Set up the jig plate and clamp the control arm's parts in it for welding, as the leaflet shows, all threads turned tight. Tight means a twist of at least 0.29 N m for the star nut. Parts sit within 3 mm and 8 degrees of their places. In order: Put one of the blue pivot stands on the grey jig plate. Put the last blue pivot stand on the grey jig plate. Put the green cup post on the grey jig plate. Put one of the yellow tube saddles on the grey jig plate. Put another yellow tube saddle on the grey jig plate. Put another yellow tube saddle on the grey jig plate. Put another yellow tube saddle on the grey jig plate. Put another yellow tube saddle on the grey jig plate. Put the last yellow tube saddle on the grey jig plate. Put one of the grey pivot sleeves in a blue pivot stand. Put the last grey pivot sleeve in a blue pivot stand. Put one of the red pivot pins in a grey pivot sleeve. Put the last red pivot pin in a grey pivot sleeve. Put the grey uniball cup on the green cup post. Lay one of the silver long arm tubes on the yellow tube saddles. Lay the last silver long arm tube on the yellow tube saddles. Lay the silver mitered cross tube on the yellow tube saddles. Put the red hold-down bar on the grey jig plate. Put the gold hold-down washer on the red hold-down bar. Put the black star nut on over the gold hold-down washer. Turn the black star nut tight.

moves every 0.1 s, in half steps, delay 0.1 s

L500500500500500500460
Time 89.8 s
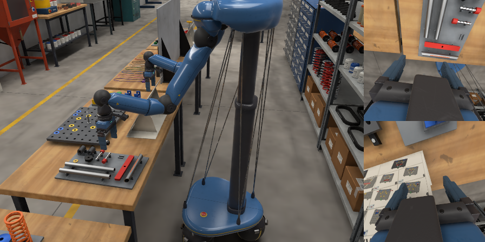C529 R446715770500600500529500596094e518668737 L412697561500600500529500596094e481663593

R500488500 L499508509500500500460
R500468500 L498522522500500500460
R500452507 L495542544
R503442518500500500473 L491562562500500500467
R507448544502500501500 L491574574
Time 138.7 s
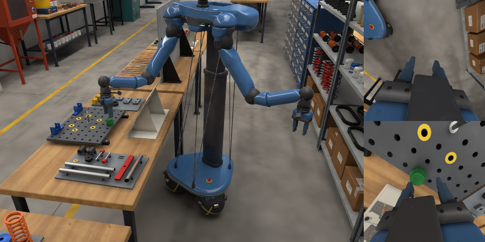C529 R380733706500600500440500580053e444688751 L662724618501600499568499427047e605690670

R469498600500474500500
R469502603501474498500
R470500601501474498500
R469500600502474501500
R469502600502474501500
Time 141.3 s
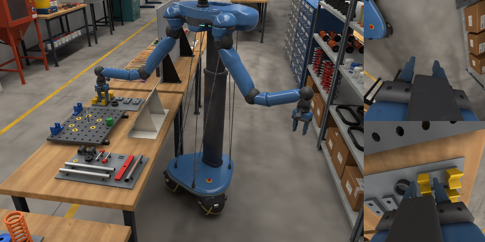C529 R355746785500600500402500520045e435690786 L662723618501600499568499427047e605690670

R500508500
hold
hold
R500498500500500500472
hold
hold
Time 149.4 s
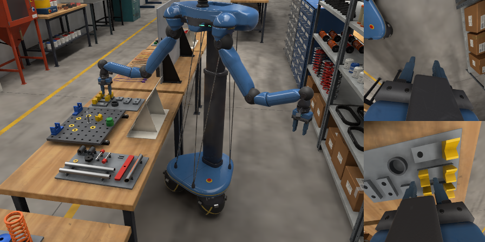C529 R358738801500600500402500521045e437692792 L662723618501600499568499427047e605690670

R500540500500498500500
R500544500
R500534500
R500520500
hold
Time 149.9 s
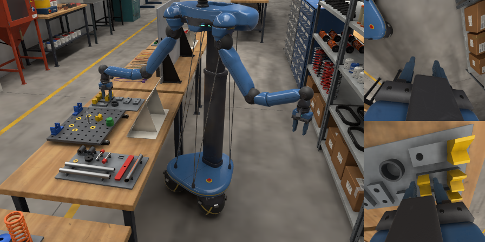C529 R358748801500600500402500520045e438692792 L662723618501600499568499427047e605690670

hold
R500498500500500500472
R500500500
hold
hold
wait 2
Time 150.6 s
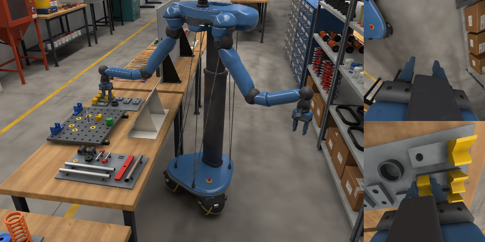C529 R358748801500600500402500520030e438692792 L662723618501600499568499427047e605690670

hold
hold
R500480500
R500458500
R496440500
R490432501
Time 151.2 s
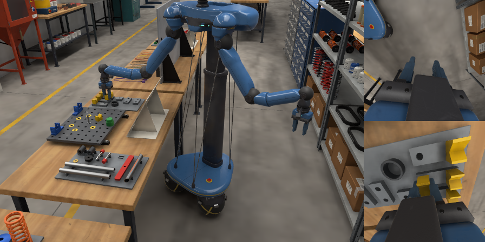C529 R358744801500600500402500520028e438692792 L662723618501600499568499427047e605690670

R476436502
R465450505
R469466505
R482480503
R493490500
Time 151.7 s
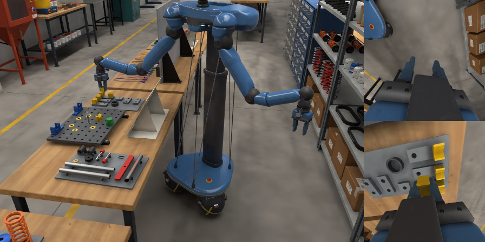C529 R352729801500600500402500520028e430686793 L662723618501600499568499427047e605690670

R498496499
hold
hold
hold
B504500505
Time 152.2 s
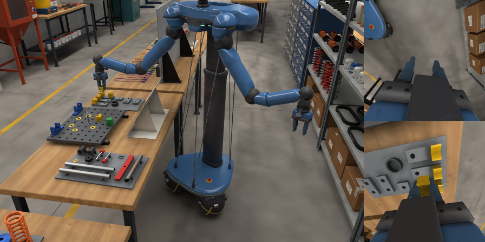C529 R351728801500600500402500520028e429685793 L662723618501600499568499427047e605690670

B511501514
B518502524
R496500495503500499500 B525503532
B530503539
B534504545
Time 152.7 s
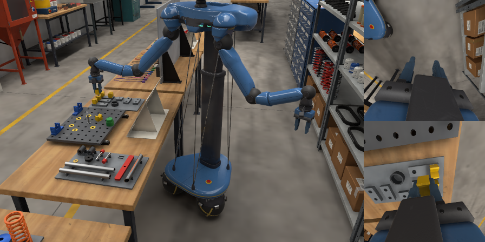C529 R344728784500600500401500513028e422685780 L667723622501600499573498431047e607690669

R501500498 B536505548
B538505550
B537505549
B534504546
B530504540
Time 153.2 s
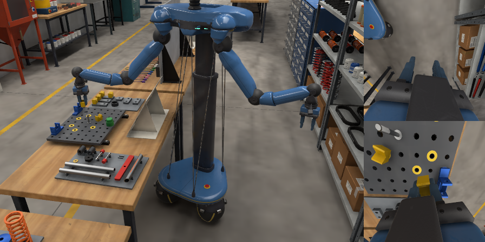C529 R331728731500600500400500495028e409685742 L678723630501600499584499446047e610690666

B525503533
B519502525
B511501516
hold
hold
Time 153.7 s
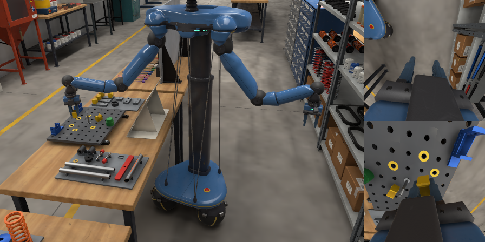C529 R328729697500600501401500484028e404685717 L684724636501600500590499456047e613690665

hold
hold
hold
R502500497
R516502496500498500500
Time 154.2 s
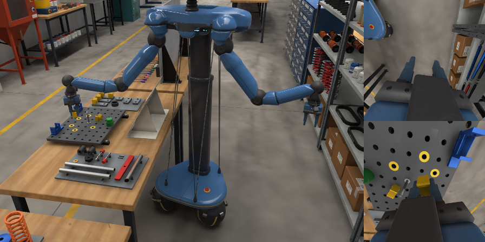C529 R328728697500600500401500484028e404685717 L684723637501600500590499456047e613690665

R536504494500496500500
R565510488500494500500
R586514484500492500500
R590518481500490500500
R581522481499492497500
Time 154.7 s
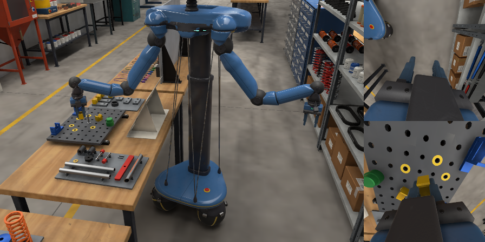C529 R341731695499600500402499479028e415693717 L684723637502600500590498456047e613690665

R557534487499494497500
R532544493
R513538498
R503524499
R503510499
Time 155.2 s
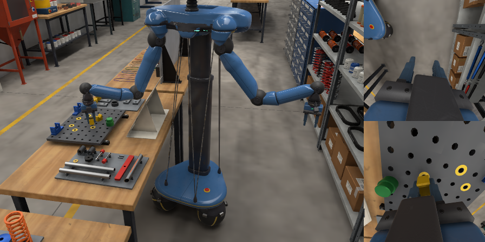C529 R354740692500600500403500475028e427700719 L684723637501600500590499456047e613690665

hold
R500498500
hold
hold
hold
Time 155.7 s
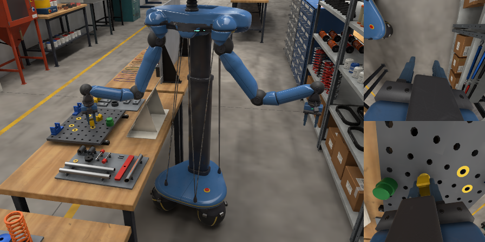C529 R355741691500600500403500475028e427700719 L684723637501600500590499456047e613690665

R500502500500498500500
R501506498
R501508498
R500508500
R500508500
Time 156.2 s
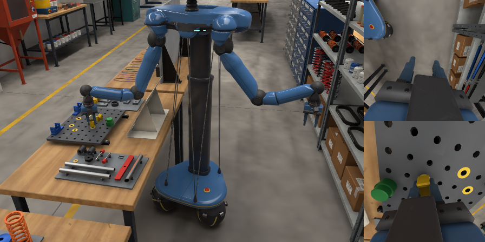C529 R355743691500600500403500474028e428701719 L684723637501600500590499456047e613690665

R500508500
R499510502
R499508502
R500508500
R500508500499500502517
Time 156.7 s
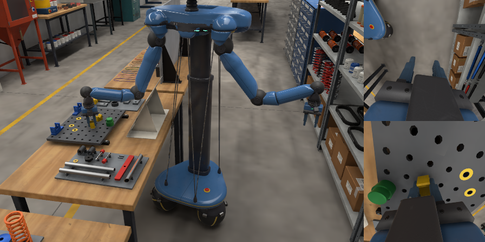C529 R355745691500600500403500474028e428701719 L684723637501600500590499456047e613690665

hold
hold
hold
hold
hold
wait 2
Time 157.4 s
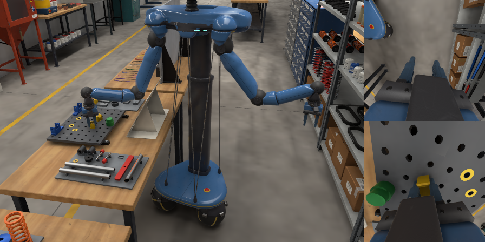C529 R355746691500600499403500474032e429701720 L684723637501600500590499456047e613690665

hold
hold
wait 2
R500480500
R500458500
R498432499497500505500
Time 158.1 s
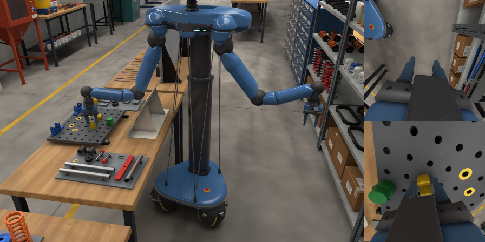C529 R355743691500600499403499474045e428701719 L684723637501600500590499456047e613690665

R496418502496500511500
R492426514495502516500
R486444531495504516500
R475466562497506512500
R466482589500510507500
